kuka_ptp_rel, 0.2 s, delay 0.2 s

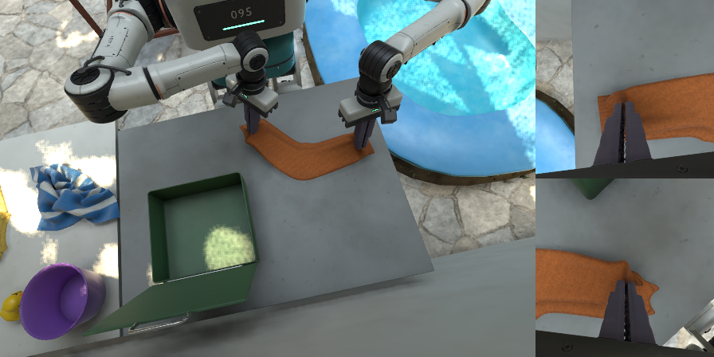R joints 105 12 -94 119 -82 92 -25, 316 -32 51, 11 -14 -98, -77 -64 1, 3. L joints 95 60 -88 123 -95 90 -109, 427 250 52, 20 3 -98, 15 -99 0, 4. Torso joints 240. Base. Camera 711 1 748, -32 -2 -95, 18 98 -8

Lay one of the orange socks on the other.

R: PTP_REL {A1 -0.41, A2 -0.76, A3 -0.50, A4 0.81, A5 -0.65, A6 -0.41, A7 1.58}
R: GRIP(21.7)
L: PTP_REL {A1 -0.66, A2 1.27, A3 -0.35, A4 1.47, A5 -0.97, A6 -0.60, A7 0.26}
L: GRIP(21.5)
